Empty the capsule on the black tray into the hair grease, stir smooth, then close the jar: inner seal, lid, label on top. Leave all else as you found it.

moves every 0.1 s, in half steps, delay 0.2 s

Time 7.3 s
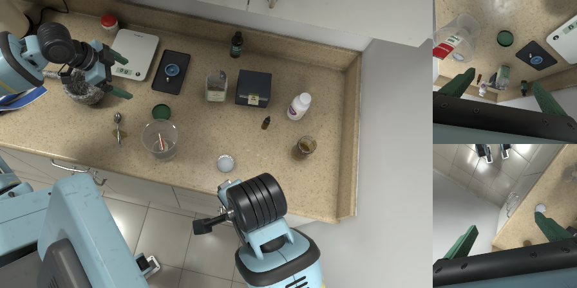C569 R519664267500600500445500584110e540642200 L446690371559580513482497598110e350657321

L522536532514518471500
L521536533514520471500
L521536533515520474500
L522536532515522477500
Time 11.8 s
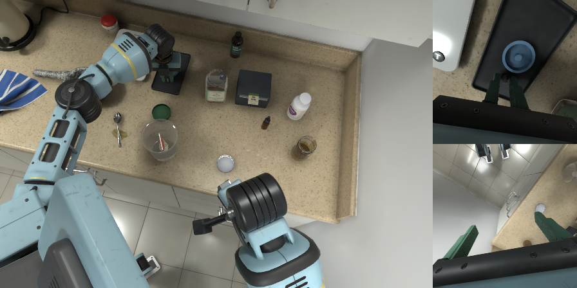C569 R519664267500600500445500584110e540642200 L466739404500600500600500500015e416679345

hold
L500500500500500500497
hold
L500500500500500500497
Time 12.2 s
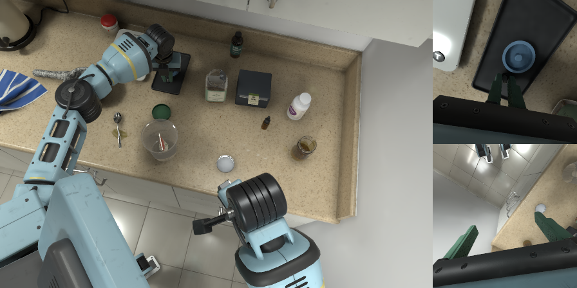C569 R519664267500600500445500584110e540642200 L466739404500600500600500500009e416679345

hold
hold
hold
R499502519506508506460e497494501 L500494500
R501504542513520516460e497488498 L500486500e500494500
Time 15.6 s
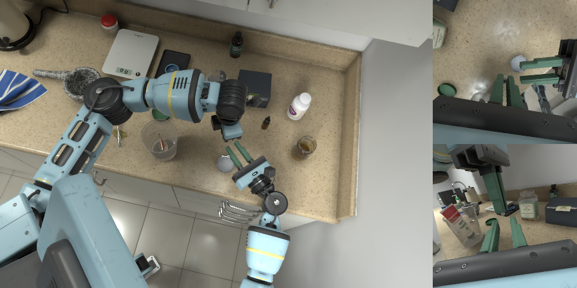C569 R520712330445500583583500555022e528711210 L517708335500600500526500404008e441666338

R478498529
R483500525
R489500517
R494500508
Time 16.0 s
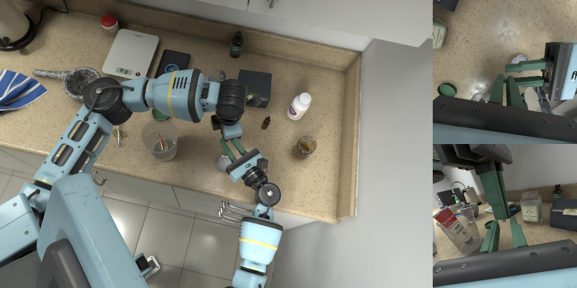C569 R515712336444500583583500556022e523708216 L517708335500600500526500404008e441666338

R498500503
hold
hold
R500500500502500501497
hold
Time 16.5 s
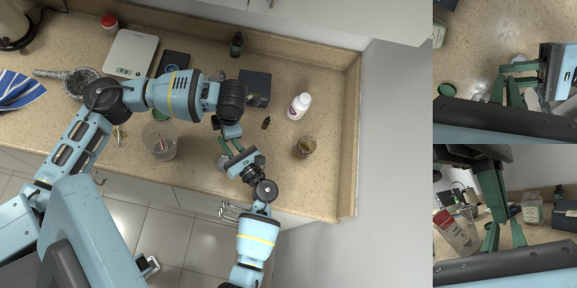C569 R515712337445500583583500555022e522707218 L517708335500600500526500404008e441666338

R500500500500500500497
R500500500500500500497
hold
R500500500500500500497
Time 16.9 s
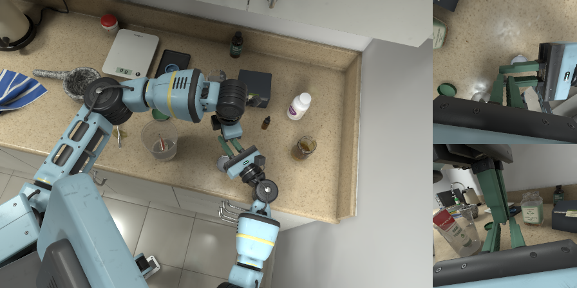C569 R515712337445500583583500555016e522707218 L517708335500600500526500404008e441666338

hold
R500500500500500500497
L500500500500502500500
R500500500500500500497
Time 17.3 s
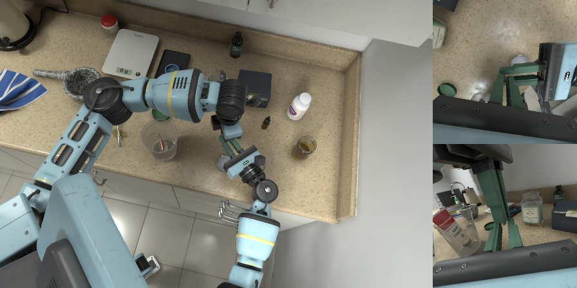C569 R515712337445500583583500555009e522707218 L517708335500600500526500404008e441666338

hold
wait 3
L500498500500496500500
L500496500500490500500
L500492500500486500500
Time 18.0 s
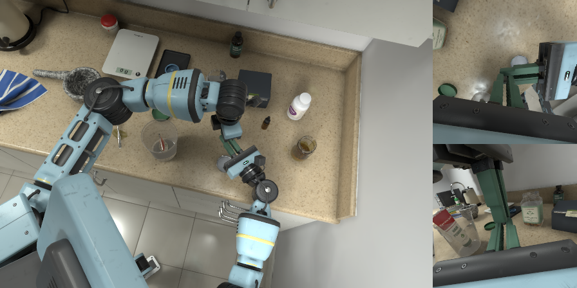C569 R515712337445500583583500555007e522707218 L517708335500600500526500403008e441666338

L500488500500484500500
L500488500500484500500
L500488500500486500500
L500478500500490500500
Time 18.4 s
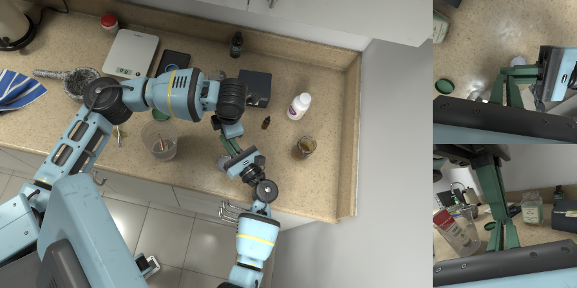C569 R515712337445500583583500555007e522707218 L517706335500600500537500407008e441665338

L500466500500494500500
L501470498
L501484498
L500494500
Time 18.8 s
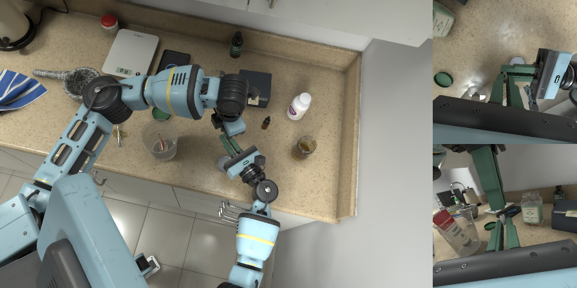C569 R515712337445500583583500555007e522707218 L517701335500600500542500409008e442663338

hold
hold
hold
R519498501500506500500 L481512526500488500500
R538496501500514500500 L458526552500476500500e458508520
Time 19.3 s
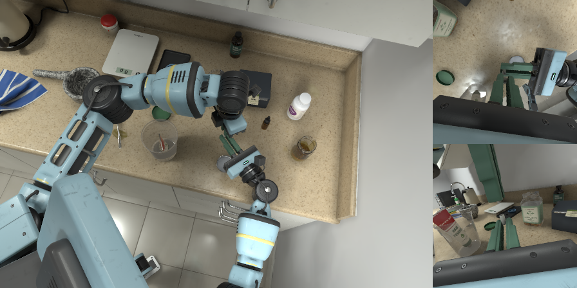C569 R515712337445500583583500555007e522707218 L517700335500600500542500409008e442663337

R559496501500524500500 L441540574500468500500e437514526
R574496501500530500500 L432546584500464500500e431520524
R584494500500534500500 L429548589500460500500e431524521
R584492500500534500500 L427548591500458500500e434522516
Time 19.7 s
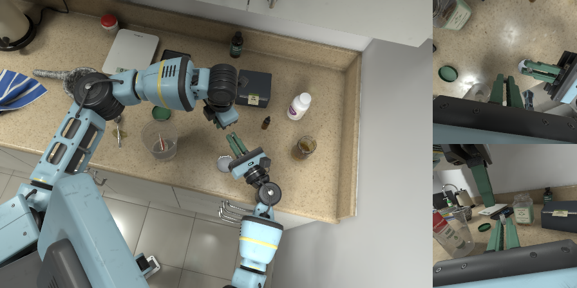C569 R524711337456500590590500544007e525709213 L508706347500600500558500419008e430666342

R582498499499534502500 L427552591500458500500e439522512
R582492499500534500500 L428548591500458500500
R582496499500534500500 L428550591500460500500
R585494499500534500500 L428548591500460500500
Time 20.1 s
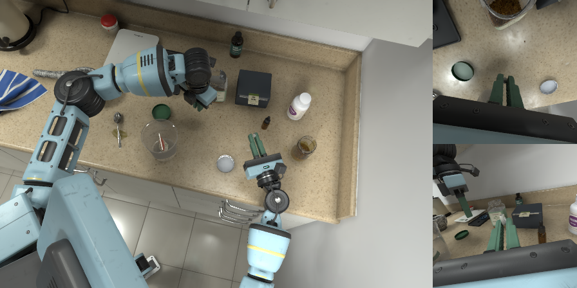C569 R544709337483500598598500517007e529710209 L490718369500600500583500444008e417671345

R583494498500534500500 L429548592500460500500
R583496498500534500500 L431550589500460500500
R583500498500534500500 L445556569500468500500
R582500497500534500500 L463558548502478501500e500514500
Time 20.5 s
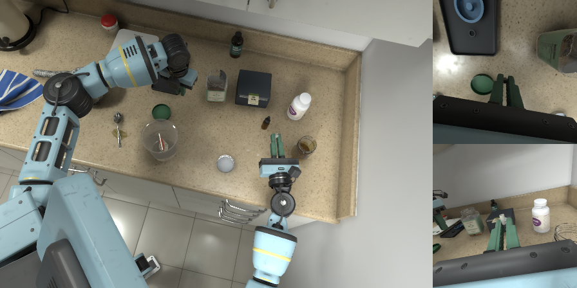C569 R560708336505500600600500495007e531707209 L477727386500600500594500467008e410675346

R584500496500534500500 L482552524502490501500
R583500495500534500500 L496540507
R557504497500524500500 L500528500
R532504499500514500500 L502516501
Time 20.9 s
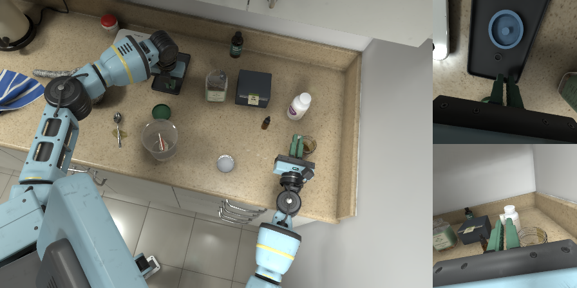C569 R579708335529500596596500471007e528703214 L469739395500600500598500480008e410678346

R513506499
L501502498
hold
hold
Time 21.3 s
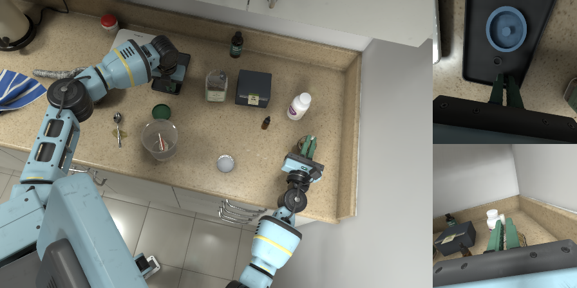C569 R585709335538500593593500462007e525702218 L470742395500600500598500480008e411679345

hold
hold
hold
L500500500500498500507
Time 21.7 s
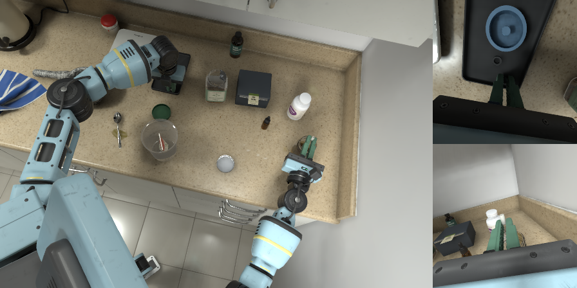C569 R585709335538500593593500462007e525702218 L470742395500600500598500480008e411679345

hold
hold
hold
R496500502 L500488500
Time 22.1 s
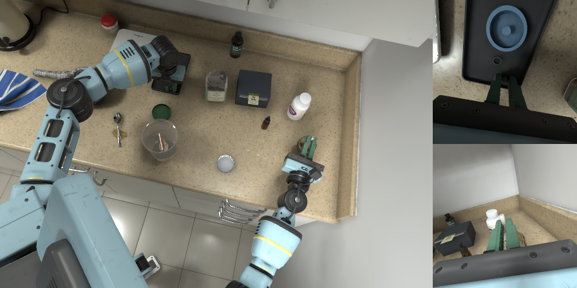C569 R585709335538500593593500462007e525702218 L470742395500600500598500481015e411679345

R490500508 L500464500
R488498507508500520500 L500446500
R493498503522500553500 L500442500
R500502500531500576500 L498456499
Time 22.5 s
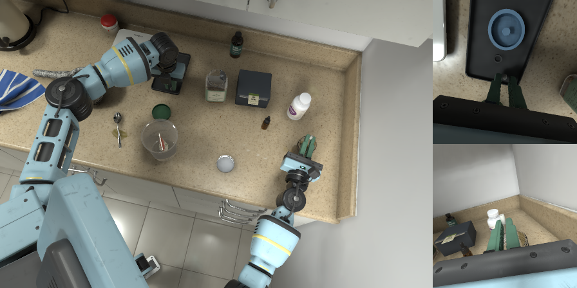C569 R583708336538500592592512462007e524702218 L469734395500600500598500481015e410677346

R500500500533500584500 L500478500
R499500502533500584500
R502500501534500583500
R500500500536498584500
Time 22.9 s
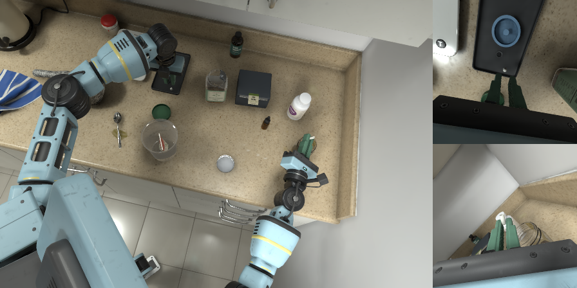C569 R583709336539500592565571473007e525701218 L470729395500600500598500481015e410675346

R501498498534498583500
R501500498534500583500
R500500500533500584500
R499500502535498585500
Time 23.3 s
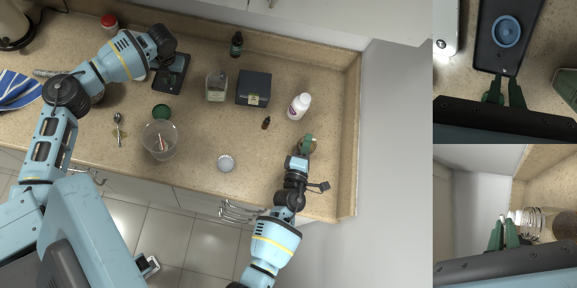C569 R583709336538500592518598493007e526701217 L470729395500600500598500481015e410675346

R502498501534500583500
R500500500534500583500
R500500500534498583500
R500500500534498583500
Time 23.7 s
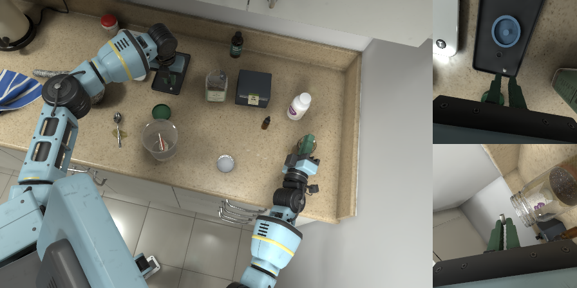C569 R583709336539500592456588518007e526700217 L470729395500600500598500481015e410675346

R500498500534500583500
R500500500536500584500
R501502498535500585500
R500500500526498565500
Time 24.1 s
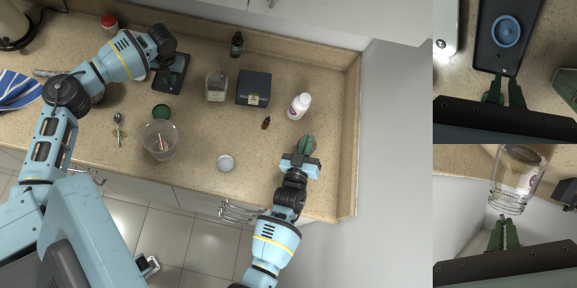C569 R583709336539500592415538536007e527700217 L470729395500600500598500481015e410675346

R500498500512498529500
R501500498503500507500
hold
hold
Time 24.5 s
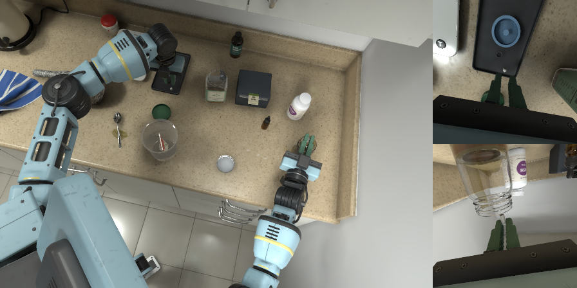C569 R583709336538500592408507538007e527700217 L470729395500600500598500481015e410675346

hold
hold
hold
R500500500491500477500
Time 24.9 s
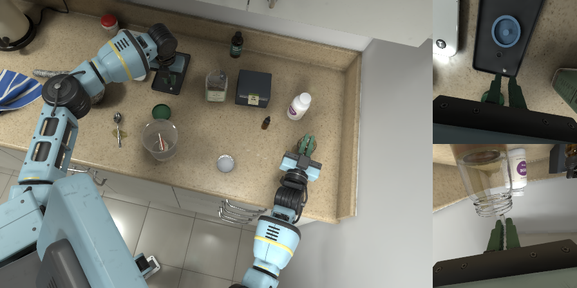C569 R583709336538500592408507538007e527700217 L470729395500600500598500481015e410675346

R499500502477500441500
R499500502464502416500
R500500500461502407500
R500502500462500405500
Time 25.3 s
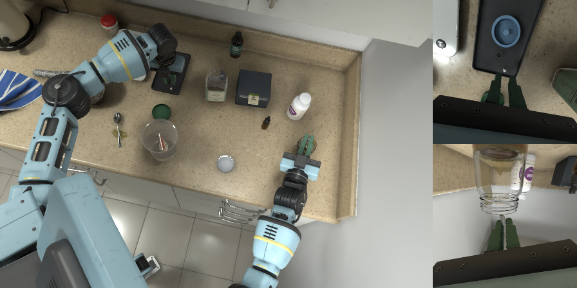C569 R583709336539500592422554532007e527700217 L470729395500600500598500481015e410675346

R500500500462500405500
R500500500461502407500
R500500500461502407500
R499500502462500405500
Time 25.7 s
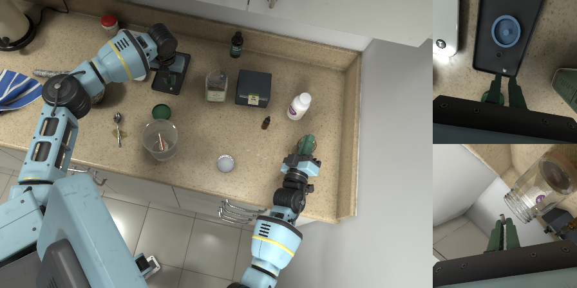C569 R583709336538500592470595512007e526701217 L470729395500600500598500481015e410675346

R500500500462500405500
R498502499461502407500
R500502500461502407500
R500502500462500405500
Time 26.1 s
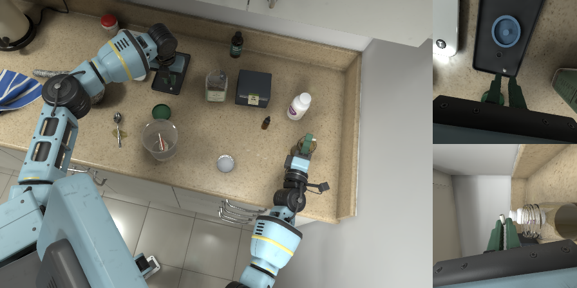C569 R583709336539500592547586480007e526701217 L470729395500600500598500481015e410675346

R500500500462500405500
R500500500461502407500
R500498500462502405500
R501500498469500427500
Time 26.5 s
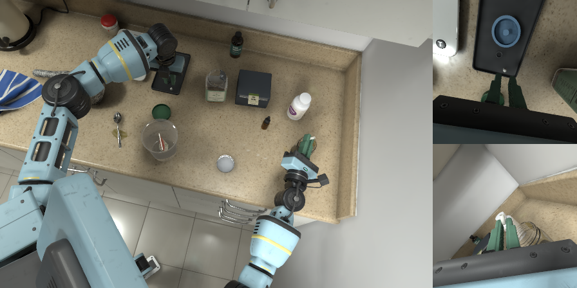C569 R583709336538500592586536464007e525702218 L470729395500600500598500481015e410675346

R500502500484500466500
R500498500497500491500
hold
hold
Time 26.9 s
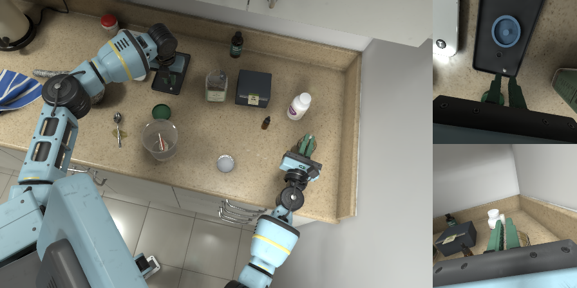C569 R583709336538500592592500462007e524702218 L470729395500600500598500481015e410675346

R484492502502494501500 L514490483500510500505
R467486502500486500500 L525482466500518500500
R451484501500480500500 L537476452500526500500e500486500
R424478502500468500500 L554468433500536500500
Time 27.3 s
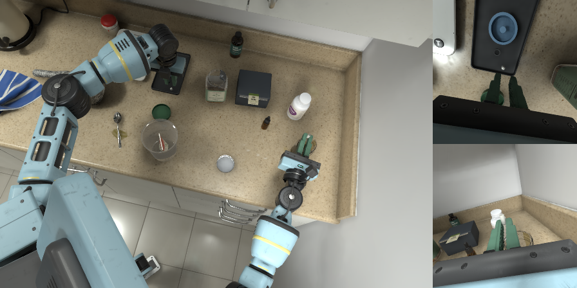C569 R580707337534500594594500466007e528703215 L472728392500600500597500475020e410675346

R400474503499458502500 L568458416500544500500
R388466502500454500500 L574452407500548500500
R386474501500454500500 L572454406500550500500
R386490501501452498500 L574454407500550500500e548478493
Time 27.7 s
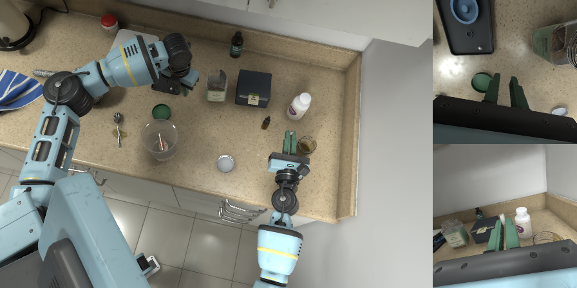C569 R557701337503500600600500497007e536702208 L488718372500600501582501443020e414671346

R386506501501452498500 L572454409500550500500e554474490
R389526498501452498500 L572456409498550499500e561478488
R391538497500454500500 L574456407498548499500e569480483
R394542497500456500500 L574454407500548500500e570474477
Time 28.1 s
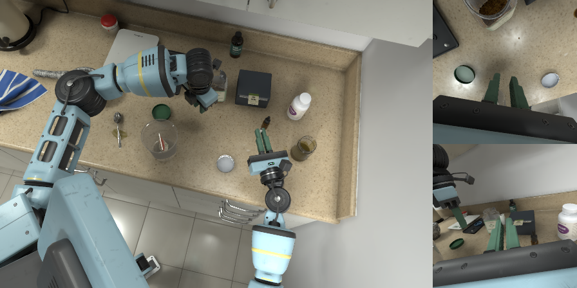C569 R533705337469500595595500531007e531707210 L503708352500600500555500416020e425667344

R406536497502460501500 L566456414500546500500
R433528499502470501500 L550468435500534500500
R462516499500482500500 L531482461500522500500
R484504499 L516492484
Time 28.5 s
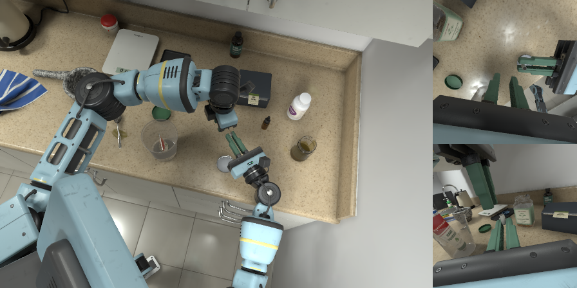C569 R516712337446499584584500554007e523707217 L516700336500600501528501404020e439662338

L505496496498502499500
R500502500 L500500500
hold
hold
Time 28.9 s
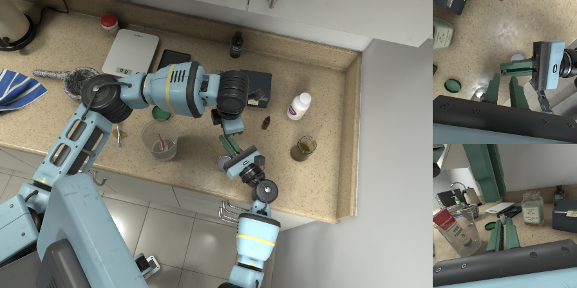C569 R514712337444500583583500556007e522707217 L517699335500600500526500403020e441662338

L500514500
L500528500
L502536501
L502534501
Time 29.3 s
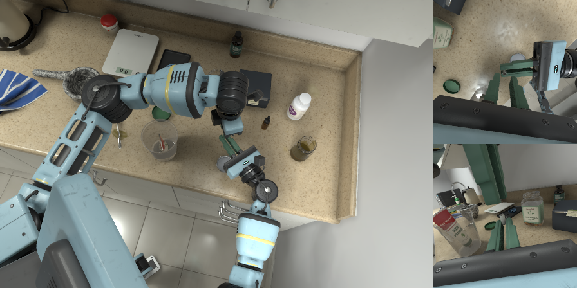C569 R514712337444500583583500556007e522707218 L517703335500600500526500403020e441663338

L500526500
L500516500
hold
hold
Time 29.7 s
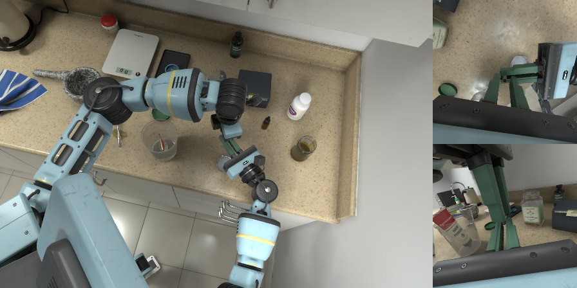C569 R514712337444500583583500556007e522707218 L517708335500600500526500403020e441666338

L500500500500500500497
hold
L500500500500500500497
hold
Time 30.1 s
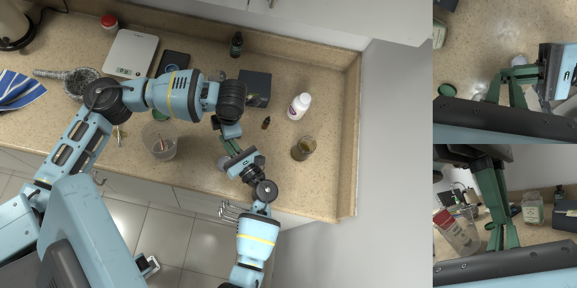C569 R514712337444500583583500556007e522707218 L517708335500600500526500403017e441666338

L500500500500500500497
hold
L500500500500500500497
hold
